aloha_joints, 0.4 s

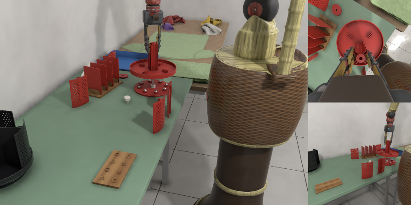R joints 33 16 26 106 0 32 41, 453 -271 226, 0 0 -100, -96 -27 0, 37. Torso joints 397. Base. Camera 376 1228 699, 4 -89 -46, -100 -5 1
[0.572, 0.279, 0.449, 1.848, 0.001, 0.563, 0.724, 0.28, 0.397, 0.000, 0.000, 0.000]

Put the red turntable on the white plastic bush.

[0.573, 0.375, 0.509, 1.812, 0.002, 0.442, 0.722, 0.15, 0.397, 0.000, 0.000, 0.000]
